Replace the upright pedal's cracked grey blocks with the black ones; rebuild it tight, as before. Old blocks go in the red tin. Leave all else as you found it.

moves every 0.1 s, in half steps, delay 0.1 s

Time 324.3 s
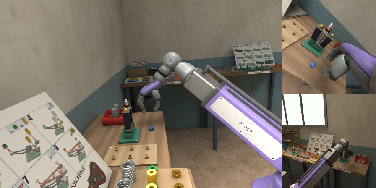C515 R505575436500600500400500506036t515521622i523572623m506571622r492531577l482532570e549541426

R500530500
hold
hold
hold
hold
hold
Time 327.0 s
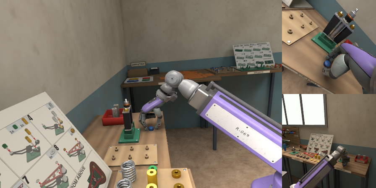C515 R505589429500600500400500506027t515526622i523568623m506568623r492532578l482532571e550552419

Rt500505500i500495500m500495500
Rt500506500i500495500m500495500
Rt500506499i500495499m500495500
Rt500506499i500495499m500495500
Rt500502499i500501500m500499500
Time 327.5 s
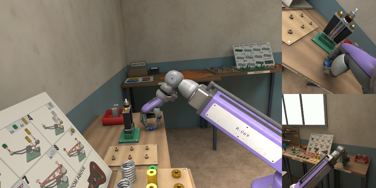C515 R505589429500600500400500506016t515530623i524562623m506561624r492532578l482532571e550552419

Rt501507498i500499500m500498499l501500499
Rt501513496i499496499m500495497r500499496l501500497
R500498500t502515495i499492499m500493497l502499496
R500486500t501510497i499495499m500495498r500499496l502499496
R500468500t501509497i499495499r500499496l502500496
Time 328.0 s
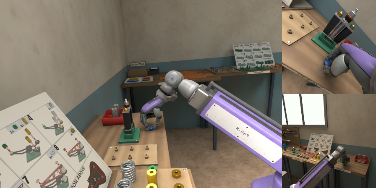C515 R505588429500600500400500506014t515533622i524562623m506561623r492531574l483531567e550552419

R500446500r500499496l502500496
R500426500r500499496l501499496
R500410500r500499496l501499496
R497396499
R491392496t501511497i499494499r500499496l500500498
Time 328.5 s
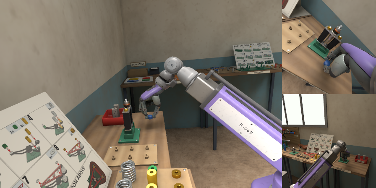C515 R505570429500600500400500506015t515532622i524562623m506561623r492529569l484530560e549536420

R485392492499500498500t501512496m499494498r500499496l500501498
R475398486t501514495i499493498m499493497r500500496
R462404481m500494497l500501499
R439432472r499500497l500501499
R423460467
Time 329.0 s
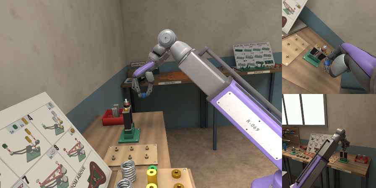C515 R495546424501600500400501506014t515533622i524562623m506561622r492529565l483531557e540514418

R420486466
R431496469
R454506478
R477514489
R492514497
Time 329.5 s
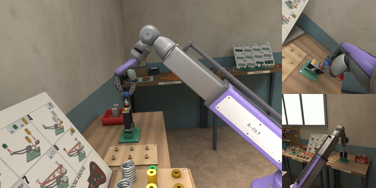C515 R482546419501600500400501506014t515533622i524562623m507561622r492528564l483531556e527513414

R497508499
R497504499
hold
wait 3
R504500500
R504504500
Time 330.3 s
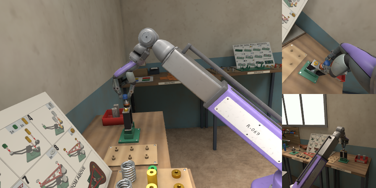C515 R482548418501600500400501506014t515533622i524562623m507561622r492528564l483531556e527514413

R504506500
R503510501
R503510501
R500510500
R500510500
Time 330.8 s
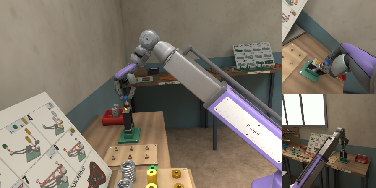C515 R482550418500600500400500506014t515533622i524562623m507561622r492528564l483531556e527516413

R500510500t502512496
R500508500
R500498500t502511496
hold
Rt501512496
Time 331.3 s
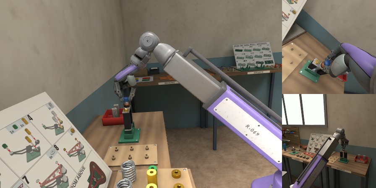C515 R482550419500600500400500506014t515532622i524562623m506561622r492528564l483531556e527517413

Rm499495498
hold
hold
Rt501508498i499496499m500497499
Rt500502500i500499500m500499500r500500499
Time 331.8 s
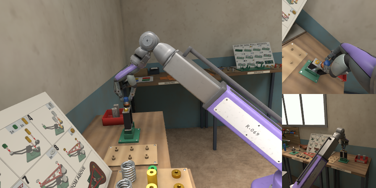C515 R482551418501600500400501506014t515532622i524562623m506561622r492528564l483531556e527517413

Rt500499500i500501500m500501500r501500500
Rr499500500
Rt500499500i500501500m500501500r499500500
Ri500501500m500501500
Rt500496500i500504500m500504500r500500501l500500501
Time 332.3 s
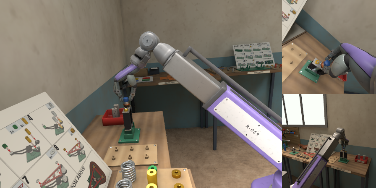C515 R482551418501600500400501506018t515530622i524564623m506563623r491528565l483531557e527517413

Rt500494500i500506500m500506500r500500503l500500505
Rt500495500m501506500l500500509
Rr500502508l501499508
Rl500501507
Rr500501504
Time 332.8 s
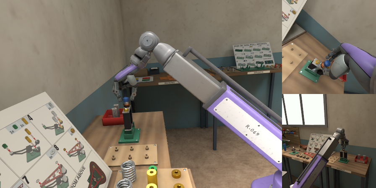C515 R482551418501600500400501506030t514525622i524570623m507570623r492530573l482531565e527517413

R502494499r500501503l500502504
R502480499r500501503
R496470500
R480472501l500500502
R470482502
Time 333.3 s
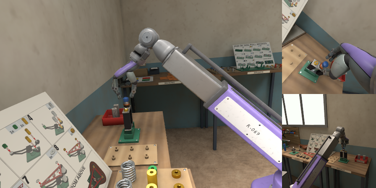C515 R481546418501600500400501506030t514525622i524570623m507570623r492531578l482532569e526513413

R470496502
R479504502501500502500
R489506501
hold
hold
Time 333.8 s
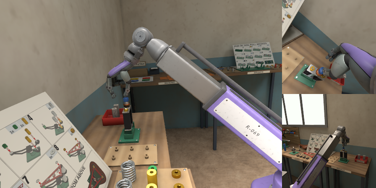C515 R476546419500600500400500506031t514524622i524570623m507570623r492531578l481532570e522513414

hold
R500506500t501501499
R500510500
R500514500t501501500
R500516500
R498520501
R498524501
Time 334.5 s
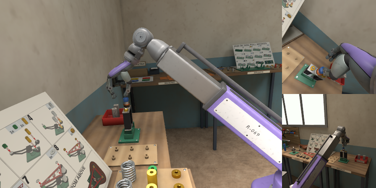C515 R477547419500600500400500506029t515526621i524570623m507570623r492531578l481532570e522513414

R496528502t501500502
R496532500
R494536501t502498503
R494502501500500500500
hold
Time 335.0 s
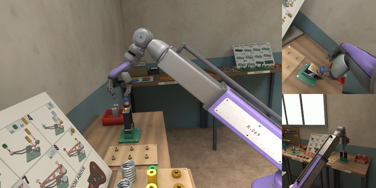C515 R477547419502600500400502506028t514527620i524570623m507570623r492531578l481532570e521513414

R497504499500500504500t502497503
R504506498
hold
hold
R500484500t502495500i500502500m500502500
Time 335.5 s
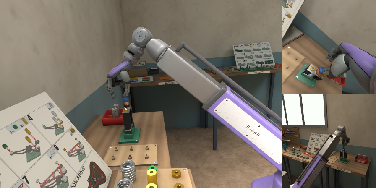C515 R476547419501600500400501506029t515526623i524570623m507570623r492531578l481532570e521513414

R503462505t502491500i500506500m500506500
R521446525t500492499i500507500m500507500
R540448549t499496499
R556456573t499500499
R561466579
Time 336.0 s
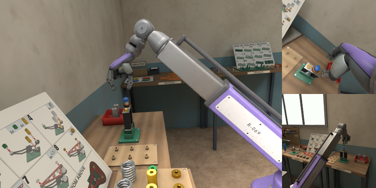C515 R481537425500600500400500506045t516517622i524577623m507577623r492531578l481532570e526504421

R560474575
R553478565
R539484552
R528488538
R517494521
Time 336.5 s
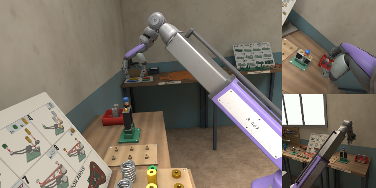C515 R493532441500600500400500506044t515518622i524577623m507577623r492531578l481532570e536499434

hold
hold
hold
hold
hold
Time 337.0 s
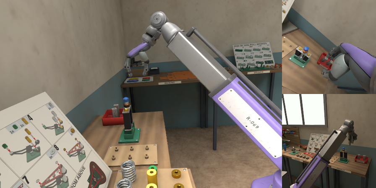C515 R495531443500600500400500506044t515518622i524577623m507577623r492531578l481532570e537499435

hold
hold
hold
hold
hold
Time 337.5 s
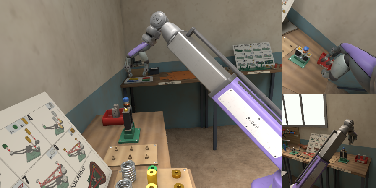C515 R495531443500600500400500506044t515518622i524577623m507577623r492531578l481532570e537499435

done
